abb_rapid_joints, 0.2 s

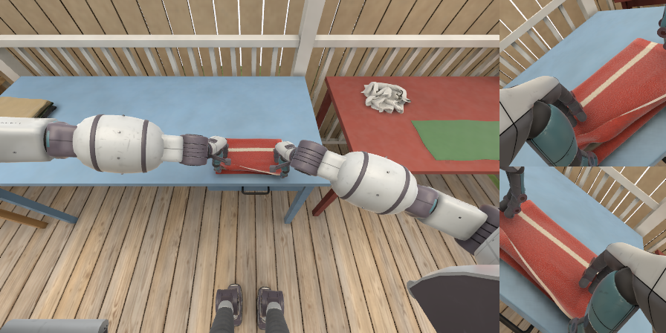R joints 45 49 -62 124 18 -73 61, 541 -127 851, 0 0 -100, 99 14 0, 56, tips 21 20 153, 30 96 154, 6 96 154. L joints 87 49 -111 121 23 -60 87, 569 120 849, -1 0 -100, -98 18 1, 56, tips 21 -20 153, 30 -96 155, 6 -96 154. Torso joints 541. Base. Head 0 58. Camera 133 0 1504, 53 0 -85, 0 -100 0
T_ROB_R: MoveAbsJ [44.5,49.1,-61.9,124.4,18.3,-73.3,60.9], vmax, fine, tool0;
T_ROB_R: g_MoveTo 55.7;
T_ROB_R: Set_thumb [21.3,19.7,153.1];
T_ROB_R: Set_index [29.8,95.9,154.4];
T_ROB_R: Set_middle [5.6,95.8,154.4];
T_ROB_L: MoveAbsJ [87.4,49.3,-110.8,120.7,22.9,-59.9,86.6], vmax, fine, tool0;
T_ROB_L: g_MoveTo 55.7;
T_ROB_L: Set_thumb [21.2,-19.7,153.2];
T_ROB_L: Set_index [29.6,-95.9,154.9];
T_ROB_L: Set_middle [5.5,-95.7,154.2];
Set_torso [540.8];
Set_base [0.0,0.0,0.0];
Set_head [0.1,58.0];

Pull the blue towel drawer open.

T_ROB_R: MoveAbsJ [46.4,49.0,-62.3,124.3,21.7,-75.2,60.3], vmax, fine, tool0;
T_ROB_R: g_MoveTo 55.6;
T_ROB_R: Set_thumb [21.2,19.9,153.1];
T_ROB_R: Set_index [29.8,95.8,154.4];
T_ROB_R: Set_middle [5.6,96.0,154.5];
T_ROB_L: MoveAbsJ [88.9,49.0,-110.9,120.4,27.3,-60.0,84.6], vmax, fine, tool0;
T_ROB_L: g_MoveTo 55.3;
T_ROB_L: Set_thumb [21.4,-19.1,153.2];
T_ROB_L: Set_index [29.6,-95.8,154.9];
T_ROB_L: Set_middle [5.5,-95.3,154.2];
